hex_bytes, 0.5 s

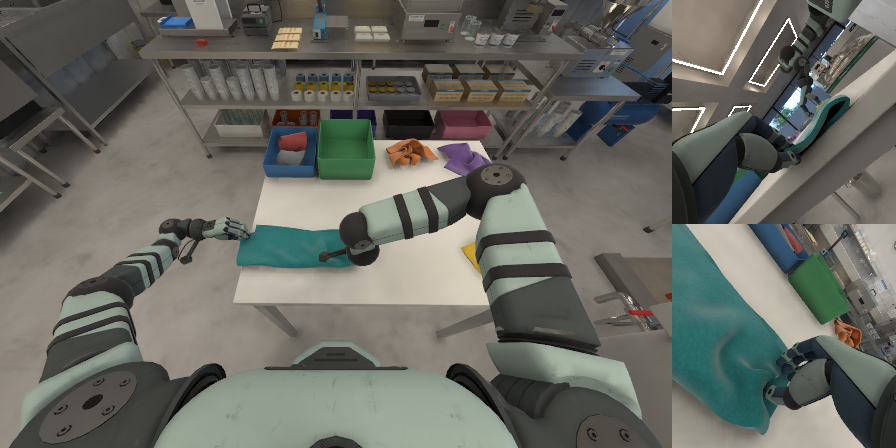R 46 592 315, -1 100 1, 5 -1 100, 28, tips 13 19 104, 18 61 105, 3 59 105, -10 56 102. L -278 596 351, 77 64 5, -64 77 -5, 0, tips 12 -31 106, 16 -43 106, 4 -43 107, -11 -38 102. Base. Head 0 56. Camera 1411, 0 83 56, 100 0 0

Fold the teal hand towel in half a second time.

81A8487AA5B38255EF5947FE77A8077FE8697FF8028A27FD8008B68018088027FE800800800FFF800800800800800800800800800800800800800800800800800
